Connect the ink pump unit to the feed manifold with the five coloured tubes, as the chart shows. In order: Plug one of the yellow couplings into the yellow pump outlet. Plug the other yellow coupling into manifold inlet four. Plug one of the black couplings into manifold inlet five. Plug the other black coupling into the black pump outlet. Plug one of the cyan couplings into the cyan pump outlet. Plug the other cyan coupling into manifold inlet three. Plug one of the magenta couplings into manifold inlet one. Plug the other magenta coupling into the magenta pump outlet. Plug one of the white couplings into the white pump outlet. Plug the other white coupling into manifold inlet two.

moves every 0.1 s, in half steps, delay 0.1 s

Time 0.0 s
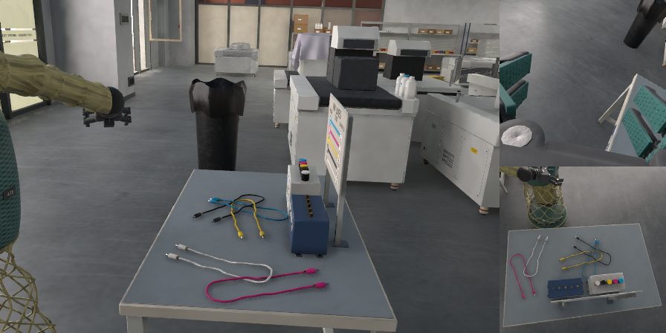C518 R381581621468540586594500535112e360525462

hold
B504500504
B514500513
B526501525
R508504503 B538501537
B548502545
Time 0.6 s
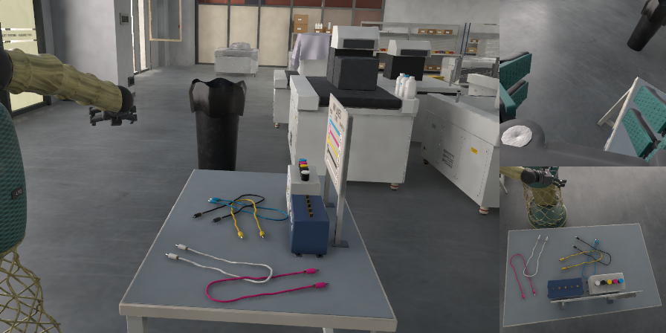C518 R386580627463540584592499540112e371525466

B556503553
B561503557
R503502505 B562503558
B561503558
B556503553
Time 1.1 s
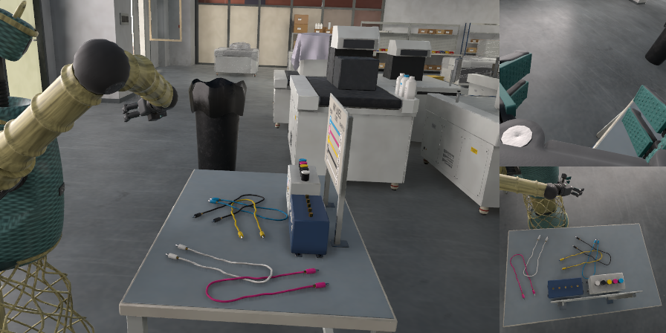C518 R405581652447540574581500558112e422525490

B548502546
B538502535
B526501524
R495498497 B513501510
R496498495
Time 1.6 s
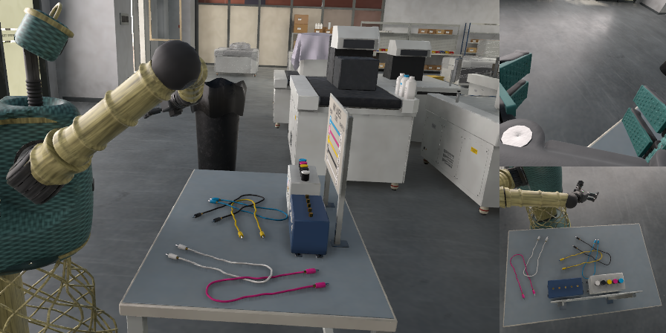C518 R415581670437540566572500569112e457525515

R496496495
hold
hold
hold
hold
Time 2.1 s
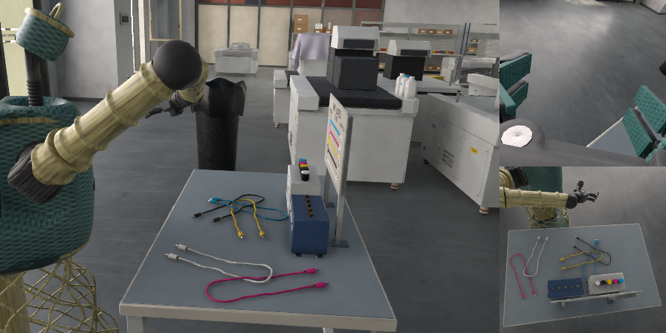C518 R415581670437540566572500569112e458525515

hold
hold
hold
E488500
E469500
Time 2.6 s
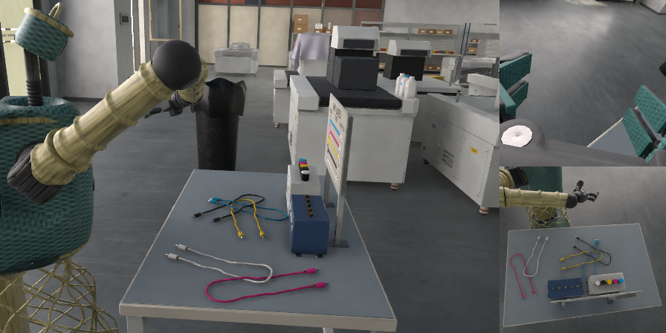C518 R415581670437540566572500569112e458525515

E455500
E458500
hold
hold
hold
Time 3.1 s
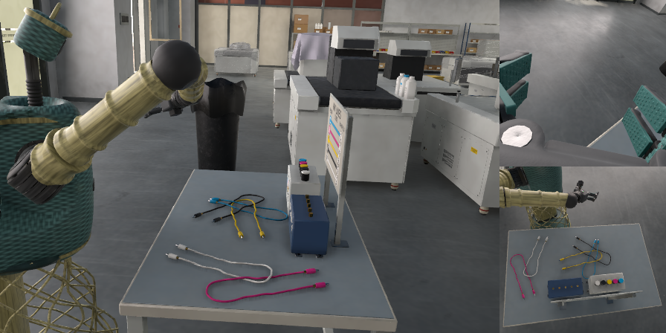C518 R415581670437540566572500569112e458525515

hold
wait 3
R508498496499504502460
R520496493500510506460
R537506488497524514460
R551520483493540523460
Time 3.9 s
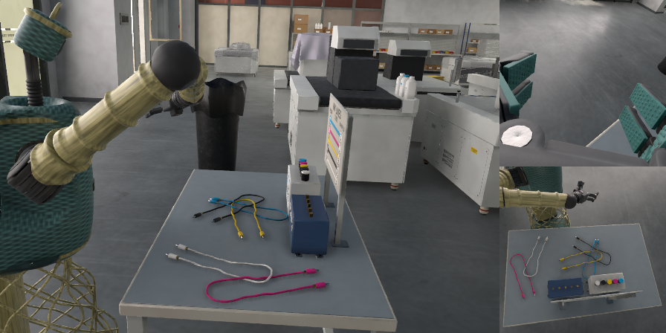C518 R417580669438539569575501566096e458526513

R559528479489548530460
R564536477486552531500
R565540480486556531500
R565540480484556532500
R564542477482556530500
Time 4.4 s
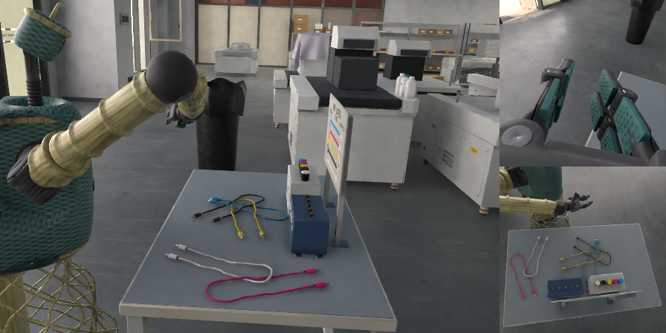C518 R433588664464533587592529527032e458531499

R564542477481558527500
R563544479478560526500
R566544478476560523500
R564546477476560519500e469450525
R564546477475560516500
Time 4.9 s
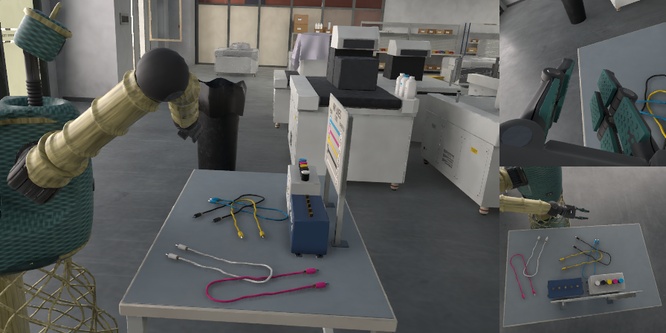C518 R451600657502545589580553471032e453528494

R564546477474562514500
R564546477474562514500
R564546477474562512500
R565546475475564510500
R562546476474564507500e469446610
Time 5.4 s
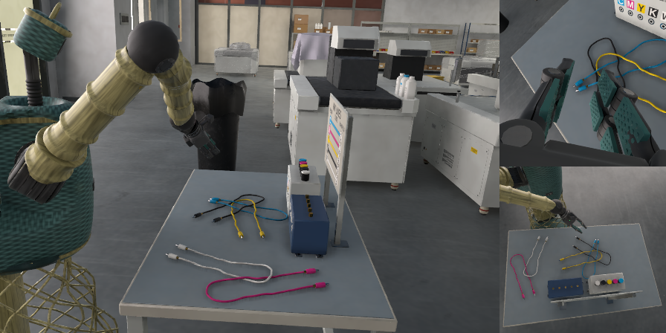C518 R469614650539566565541551424032e446514509

R560546476473562505500
R558544477471562502500
R559542475471562498500
R556542476470560495500
R553542477470560495500
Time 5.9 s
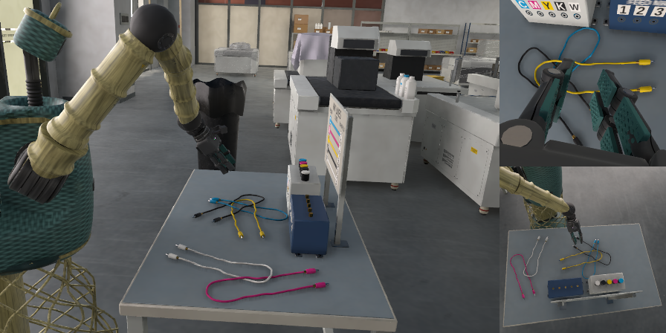C518 R485626642560578518488530405032e441505539

R551542478472558494500
R551542478473556492500
R551542477473556492500
R551542478476556491500
R548544480478556492500
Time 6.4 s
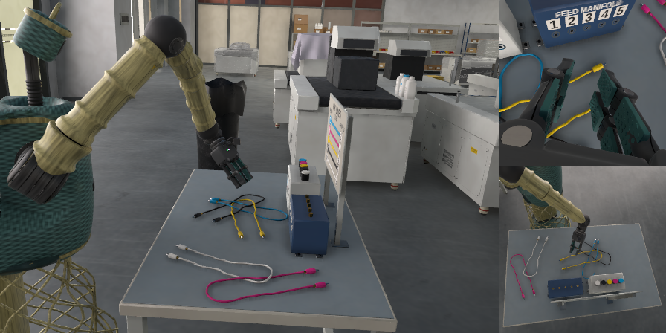C518 R499638635558573465440509420032e443512571

R546544479479556492500
R546546479479554492500
R544548478479550492500
R540550479481548493500
R536550479484544496500
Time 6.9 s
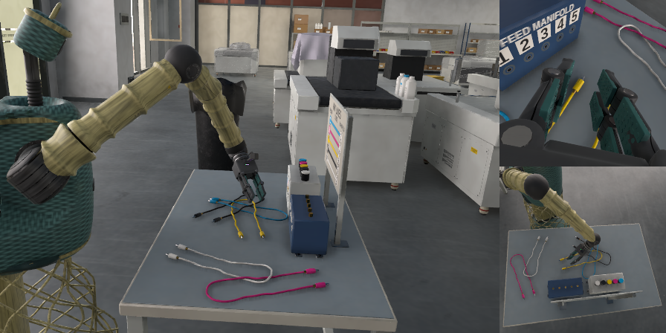C518 R512651628534560427409502459032e452533592

R530548481490532498500
R523544483494518500500
R511532487496508499500
R505520491498502499500
R501510496
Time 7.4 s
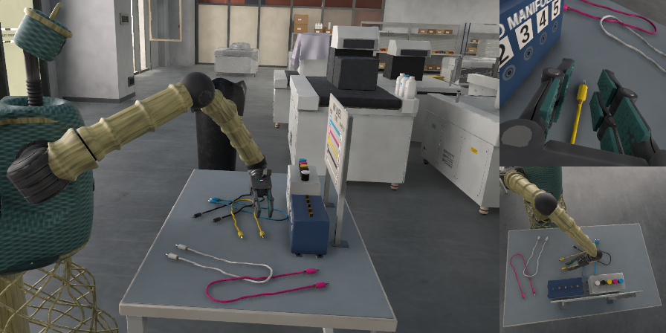C518 R519663624513552416401500485032e460552598

R501504498500500500500
hold
hold
R498506495
R493516489500502500500
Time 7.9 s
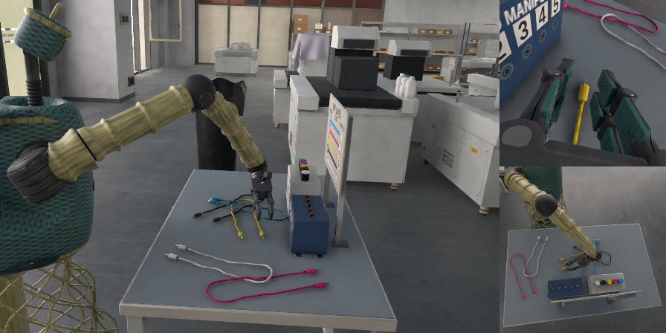C518 R519664623513552416401500485032e461553598

R490526481500504500500
R491532478500506500500
R494528483
R496518492
R496508499
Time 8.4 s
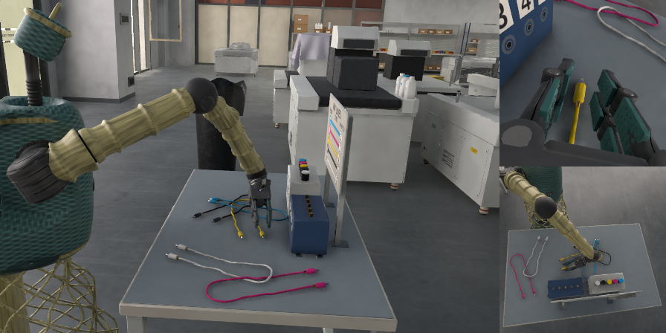C518 R517671618510552415401500488032e463556597

R498502499
hold
hold
R500500500500500500491
R500502500
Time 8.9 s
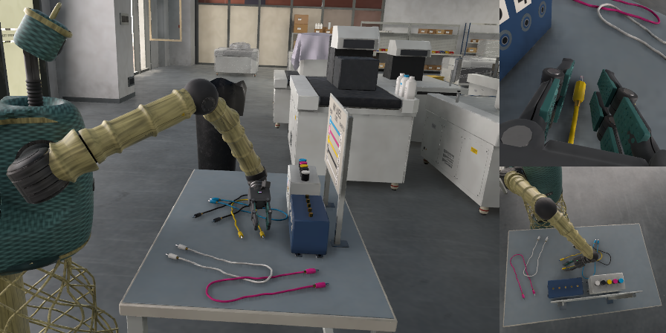C518 R517672618510552415401500488032e463556597

R499504497
R499506497
R500506496
R501508496
R500510496
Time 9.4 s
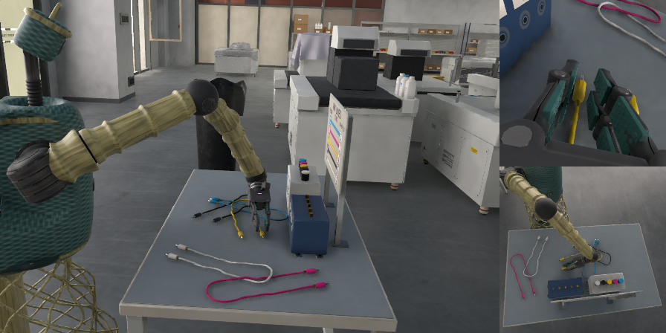C518 R517673618510552415401500488023e463557597

R499510497
R499510497
R500510496
R498510495
R500500500 B500500500
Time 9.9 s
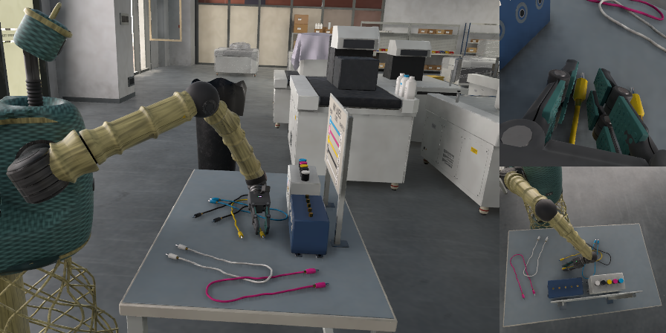C518 R517676617510552415401500488023e464558597

hold
hold
hold
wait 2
R500500500500500500477
hold
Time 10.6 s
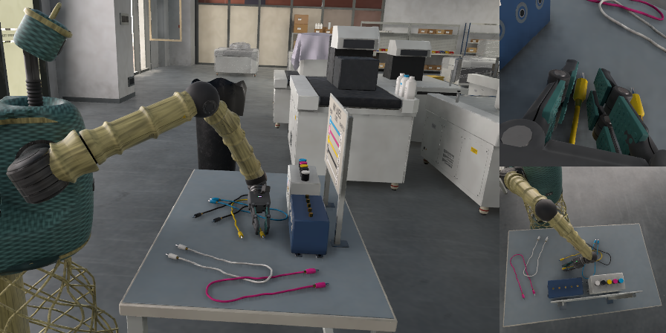C518 R517676617510552415401500488023e464558597

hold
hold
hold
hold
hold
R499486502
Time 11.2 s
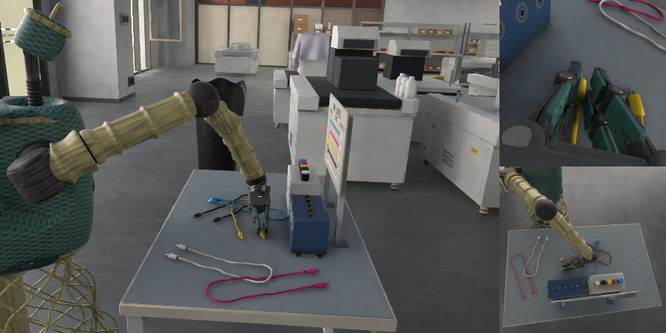C518 R517676617510552415401500488014e464558597

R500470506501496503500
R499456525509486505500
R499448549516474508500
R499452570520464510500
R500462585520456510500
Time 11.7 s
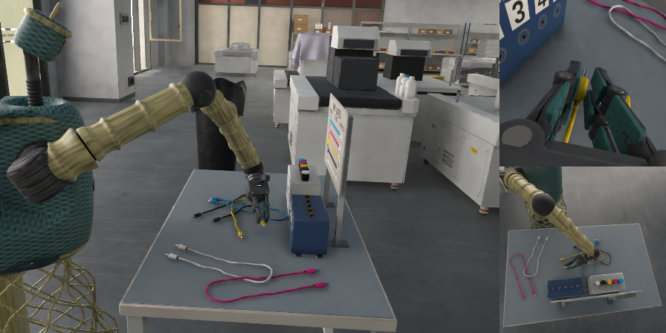C518 R517666624519559422404497474015e461550595

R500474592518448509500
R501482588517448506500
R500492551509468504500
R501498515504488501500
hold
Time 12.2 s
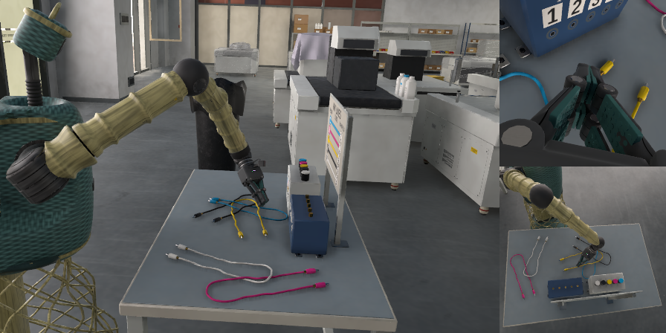C518 R517661643541569441420497440000e456541594

hold
hold
R500490494498506499532
R503484482496514499500
R506490462493530497500
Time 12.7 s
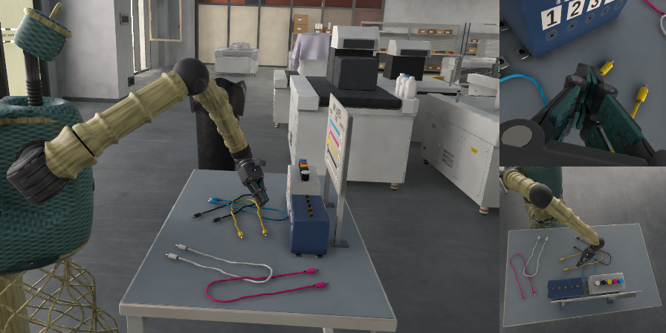C518 R518659642540569440418497442002e456541594

R508504443487544495500
R509520435482552491500
R508532439478552490500
R504538450480540490500
R501540464484528492500
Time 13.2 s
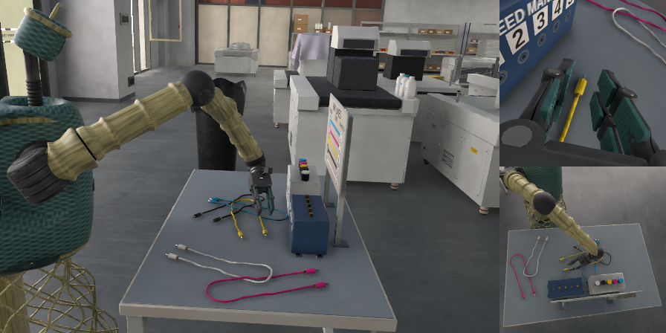C518 R520663627515557419402498480032e460550596

R500532478489514494500
R500524489
hold
R498504499500500500500
hold
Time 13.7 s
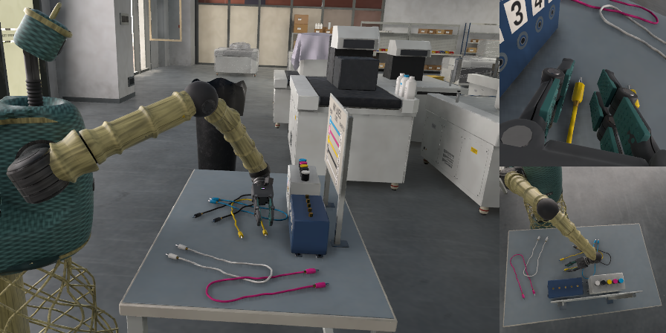C518 R520670623509552415401500489032e463558599

hold
R500500500500500500491
R501502498
R501504498
R501506498
